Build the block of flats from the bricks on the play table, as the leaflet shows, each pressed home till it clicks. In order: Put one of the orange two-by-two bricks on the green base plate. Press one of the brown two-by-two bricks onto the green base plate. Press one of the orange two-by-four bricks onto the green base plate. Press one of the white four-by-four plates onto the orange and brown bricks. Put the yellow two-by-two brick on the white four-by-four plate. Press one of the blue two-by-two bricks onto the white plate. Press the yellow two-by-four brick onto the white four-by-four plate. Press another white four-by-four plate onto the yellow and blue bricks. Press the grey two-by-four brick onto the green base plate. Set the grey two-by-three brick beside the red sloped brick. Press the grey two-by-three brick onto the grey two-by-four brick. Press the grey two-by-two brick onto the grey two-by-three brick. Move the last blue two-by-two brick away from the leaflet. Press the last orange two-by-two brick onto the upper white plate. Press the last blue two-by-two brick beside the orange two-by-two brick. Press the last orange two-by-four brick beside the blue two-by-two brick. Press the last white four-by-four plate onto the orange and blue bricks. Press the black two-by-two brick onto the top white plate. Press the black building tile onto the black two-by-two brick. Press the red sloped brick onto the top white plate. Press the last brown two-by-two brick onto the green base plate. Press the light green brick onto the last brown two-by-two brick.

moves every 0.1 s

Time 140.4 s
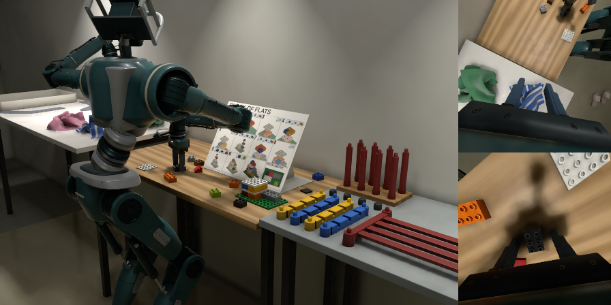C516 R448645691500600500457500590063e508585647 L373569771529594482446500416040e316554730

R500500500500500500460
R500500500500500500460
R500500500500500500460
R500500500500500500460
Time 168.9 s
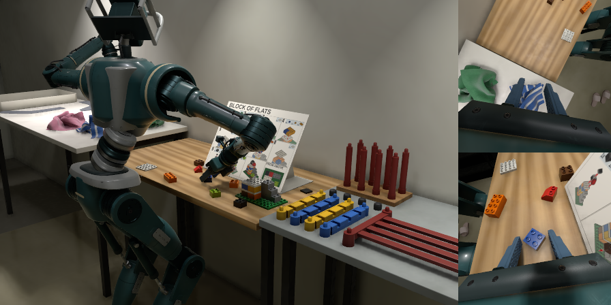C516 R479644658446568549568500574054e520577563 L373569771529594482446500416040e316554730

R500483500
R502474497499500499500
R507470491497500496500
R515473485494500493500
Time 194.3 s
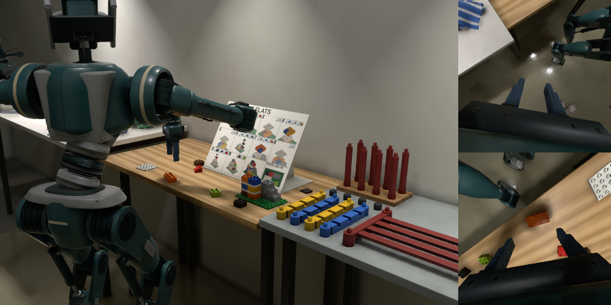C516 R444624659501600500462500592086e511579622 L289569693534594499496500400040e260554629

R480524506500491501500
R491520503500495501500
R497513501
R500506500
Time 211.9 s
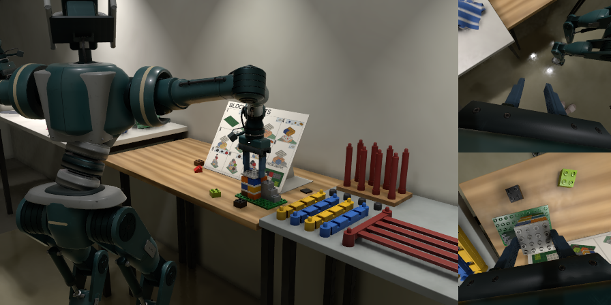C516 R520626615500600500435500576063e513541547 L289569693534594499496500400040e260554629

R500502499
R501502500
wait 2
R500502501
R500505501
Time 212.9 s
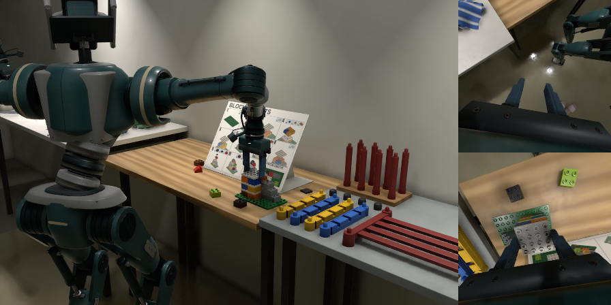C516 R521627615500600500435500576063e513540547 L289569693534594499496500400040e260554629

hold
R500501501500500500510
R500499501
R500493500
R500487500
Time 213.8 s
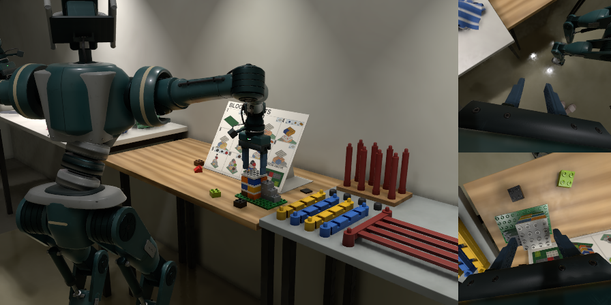C516 R521623615500600500435500576073e512540546 L289569693534594499496500400040e260554629

hold
hold
hold
hold
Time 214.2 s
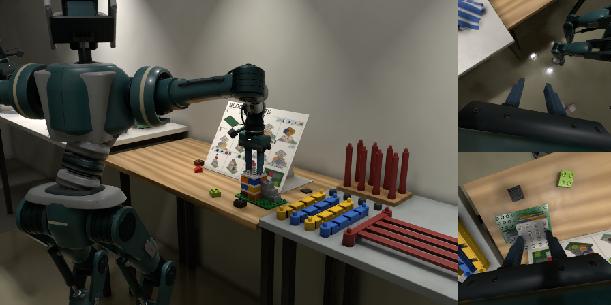C516 R521623615500600500435500576042e512540546 L289569693534594499496500400040e260554629

hold
R500501500
R500504500
R500507500
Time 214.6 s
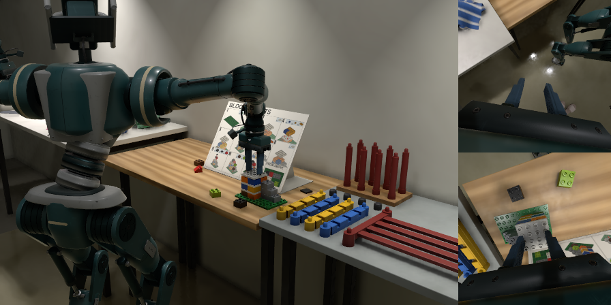C516 R521624615500600500435500576042e512540546 L289569693534594499496500400040e260554629

R500509500
R500512500
R500515500
R500517500
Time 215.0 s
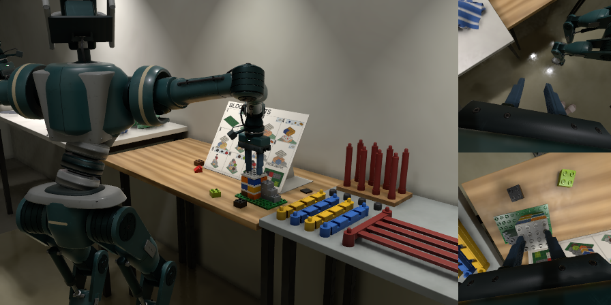C516 R521624615501600501435500576042e512540547 L288569693534594499496500400040e260554629

R500518500
R500519500
hold
hold
R500519500
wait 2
R500521500
R500522500
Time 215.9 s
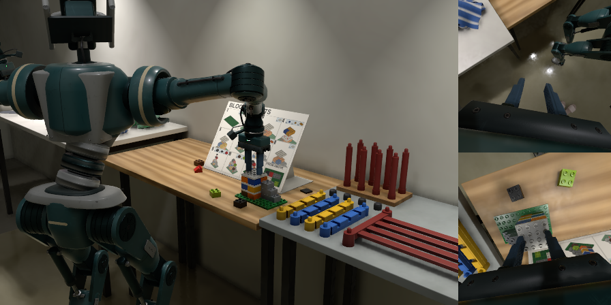C516 R521625615501600501435500576042e513540547 L288569693534594499496500400040e260554629

hold
hold
hold
R500510500e502505502
R499501499e499503497
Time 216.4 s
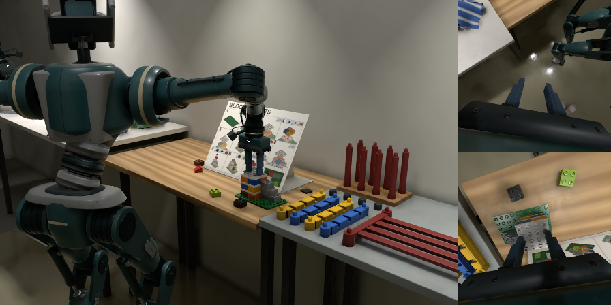C516 R521625615501600500435500576042e513541547 L288569693534594499496500400040e260554629

R497495495
R494491488500499500500
R488491477500498500500
R482497468500496500512
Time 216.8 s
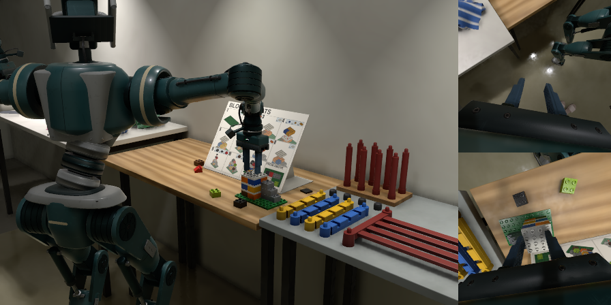C516 R518622610500600500434500575042e509538542 L289569693534594499496500400040e260554629

R479507465500493500500
R479516469500492501500e482488484
R485521479e492496492
R491521488
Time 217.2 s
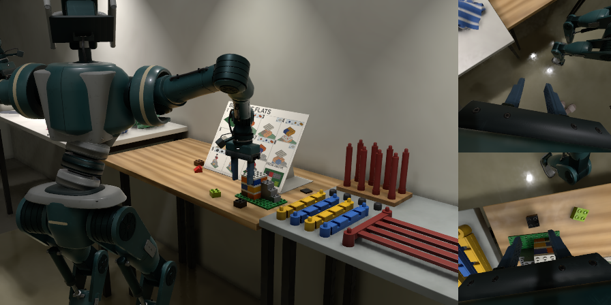C516 R510628597500600500427500569054e501532535 L289569693534594499496500400040e260554629

R496517494500500500500
R499512498
hold
R501502500
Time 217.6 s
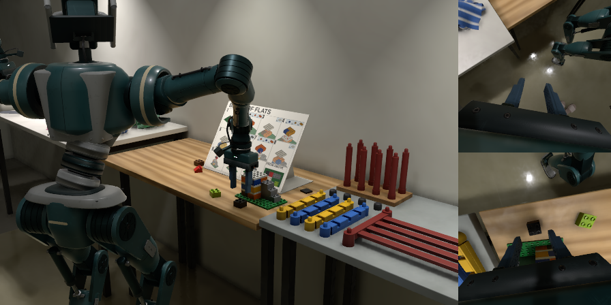C516 R509633596500600500427500569054e503533536 L289569693534594499496500400040e260554629

hold
hold
hold
R498513498
R496525497500501500500
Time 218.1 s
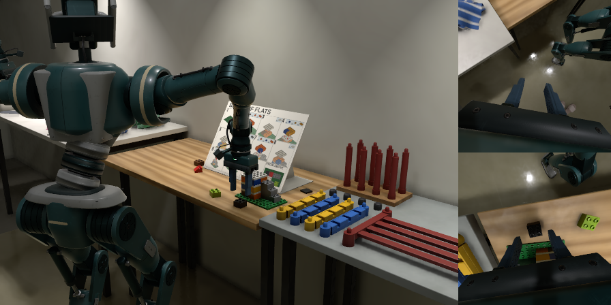C516 R508637595500600500427500569054e503533537 L288569693534594499496500400040e260554629

R497527498
R499521500
R500513500
R500507500
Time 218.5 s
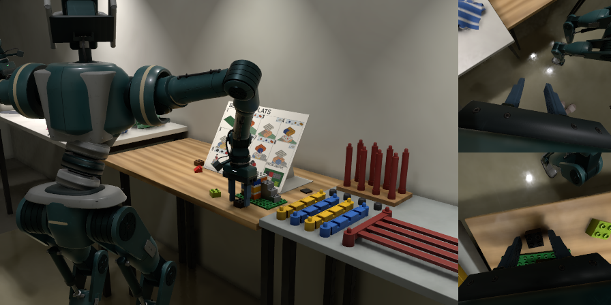C516 R508644595500600500428500569054e508537541 L289569693534594499496500400040e260554629

R500503500
hold
hold
R500500500500500500460
R500500500500500500460
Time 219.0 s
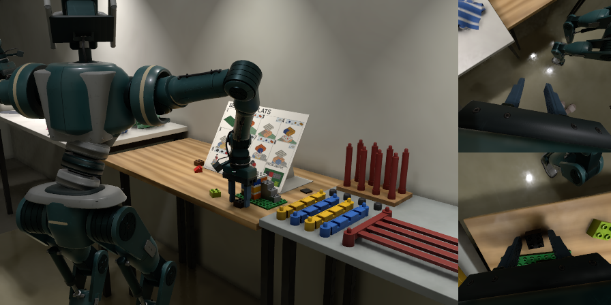C516 R508645595500600500428500569052e508537541 L289569693534594499496500400040e260554629

R500500500500500500460
R500500500500500500460
R500500500500500500466
hold
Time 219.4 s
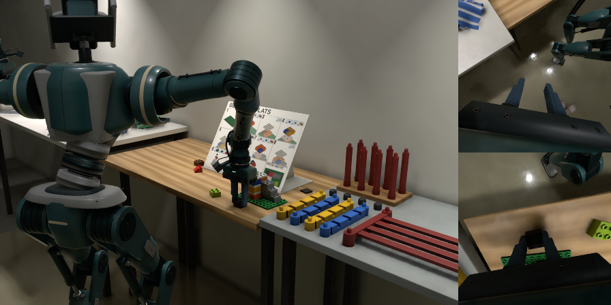C516 R508645595500600500428500569030e508537541 L289569693534594499496500400040e260554629

R500499500
R500490500
R500479501
R500465504e484489485
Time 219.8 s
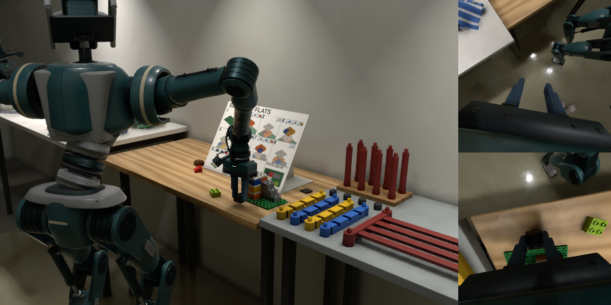C516 R508639595500600500428500569030e506535539 L289569693534594499496500400040e260554629

R501456509e482491482
R503454517500503500500
R507457525500506500500
R514469533500506500500
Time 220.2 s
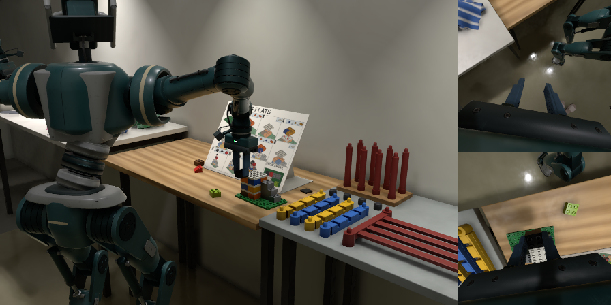C516 R510620603500600500432500573030e502533535 L289569693534594499496500400040e260554629

R520482539500505500500
R523495539500504500500
R521504532
R516506523
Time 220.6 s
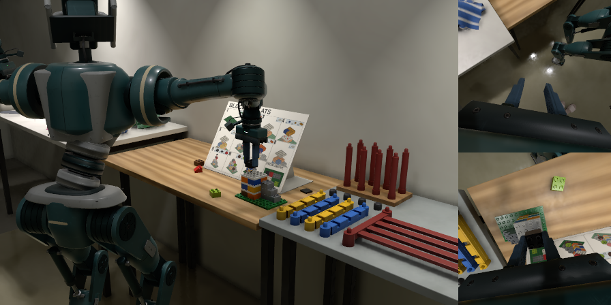C516 R519618618500600500435500576030e512540546 L289569693534594499496500400040e260554629

R511506515
R506506507
R502506502
R500504500
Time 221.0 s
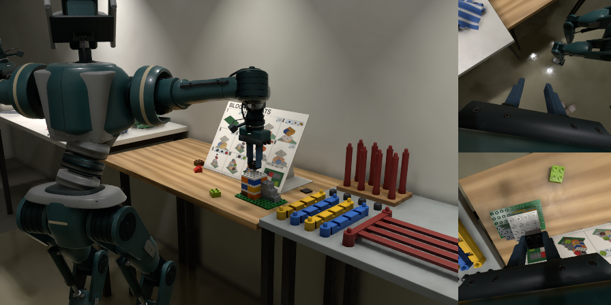C516 R521620621500600500435500576030e515542550 L289569693534594499496500400040e260554629

R500503499
hold
hold
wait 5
R499502500
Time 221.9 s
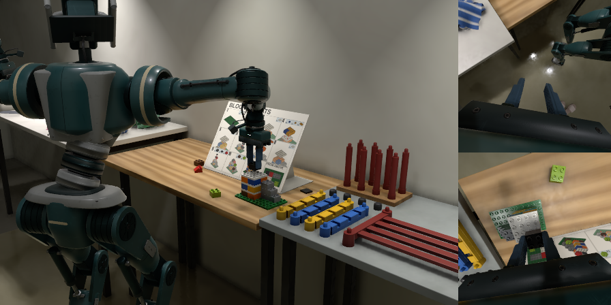C516 R521621621500600500435500576030e515542550 L289569693534594499496500400040e260554629

R499503500
R499504499
R500504500
R500503500
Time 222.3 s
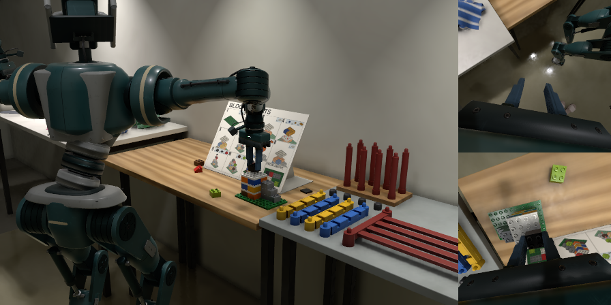C516 R521622621500600500435500576030e515542550 L289569693534594499496500400040e260554629

R500502501
R499501500
R499501499
hold
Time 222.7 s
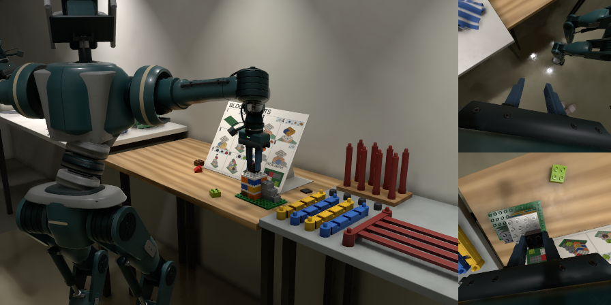C516 R521623621500600500435500576030e515542550 L289569693534594499496500400040e260554629

R501502499
R501507499
R500511500
R500513500
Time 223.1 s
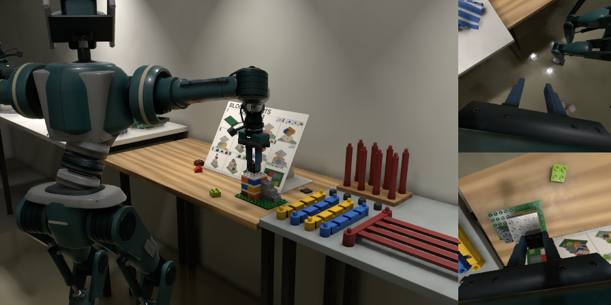C516 R521623621501600500435501576030e515542551 L288569693534594499496500400040e260554629

R500514500
R500509500
R500505499
R500500500
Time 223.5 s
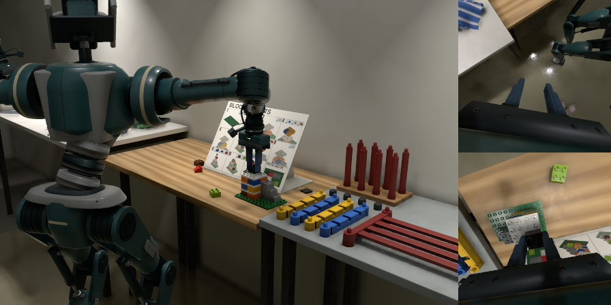C516 R521624621500600500435500576030e515542550 L289569693534594499496500400040e260554629

hold
R500500500
hold
R500500500500500500510
hold
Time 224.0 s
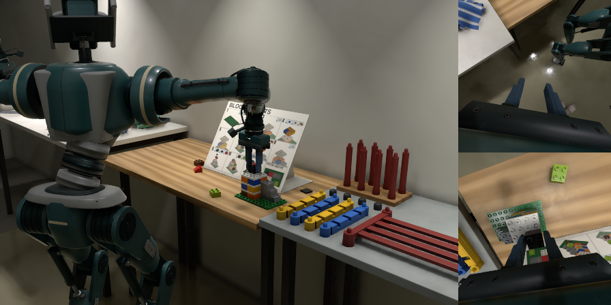C516 R521624620500600500435500576040e515542550 L289569693534594499496500400040e260554629

hold
hold
R500498500
R501488500500501500500e498502496
R503478500500503500500
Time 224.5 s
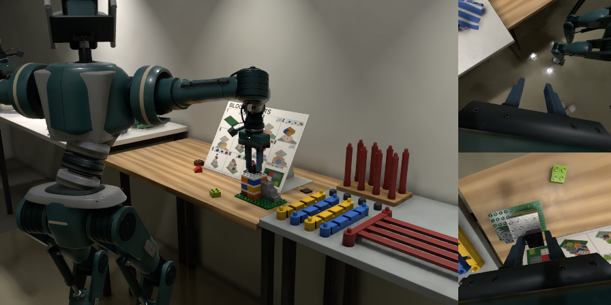C516 R521622620500600500435500576040e515542550 L289569693534594499496500400040e260554629

R509472497499508500500
R516471494499514501513
R522474493500517501500
R525479492500518501500
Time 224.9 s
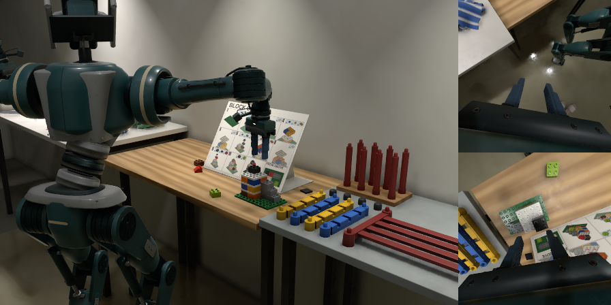C516 R527610618499600500450500586052e513541546 L289569693534594499496500400040e260554629

R526483492499518501500
R526487494499518501500
R525490494499519500500
R524492495500519500500
